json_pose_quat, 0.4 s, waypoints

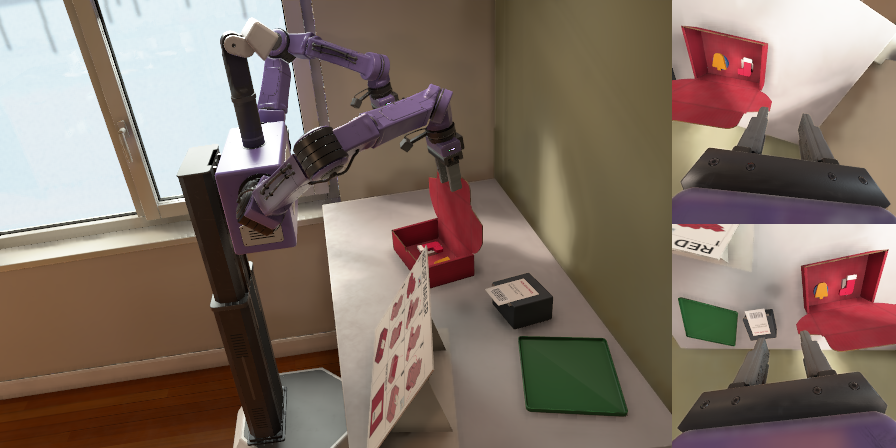R 536 -190 1174, 14 3 -99, -24 97 0, 45. L 435 208 1173, 14 3 -99, -24 97 0, 44. Base. Camera 276 -1485 1825, -3 87 -49, 99 -5 -13
{"right": {"position": [0.536, -0.190, 1.174], "rotation": [0.072, -0.121, 0.990, 0.008], "gripper": 0.045}, "left": {"position": [0.435, 0.208, 1.173], "rotation": [0.071, -0.123, 0.990, 0.007], "gripper": 0.044}, "base": [0.000, 0.000, 0.000]}

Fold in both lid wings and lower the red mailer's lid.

{"right": {"position": [0.541, -0.189, 1.172], "rotation": [0.069, -0.121, 0.990, 0.008]}, "left": {"position": [0.440, 0.209, 1.171], "rotation": [0.068, -0.123, 0.990, 0.007]}, "base": [0.000, 0.000, -0.003]}
